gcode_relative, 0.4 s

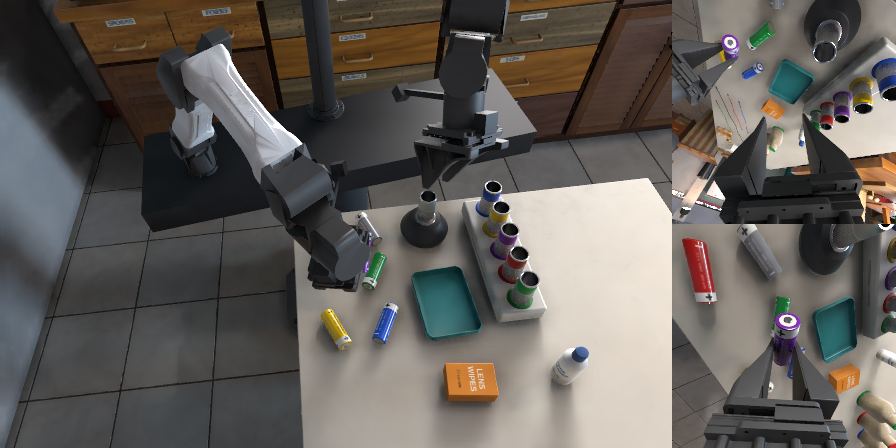R 408 -29 96, 1 34 -94, 47 83 31, 24. L 370 108 204, 49 -12 -86, -38 86 -34, 45. Camera 836 -123 768, -59 8 -80, 22 97 -7

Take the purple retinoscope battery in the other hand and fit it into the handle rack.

T1 G91 G1 X-0.5 Y27.6 Z27.0 A7.6 B15.2 C-13.7 S19.0
T2 G91 G1 X7.0 Y-14.2 Z6.4 A-1.4 B-2.9 C0.5 S45.1
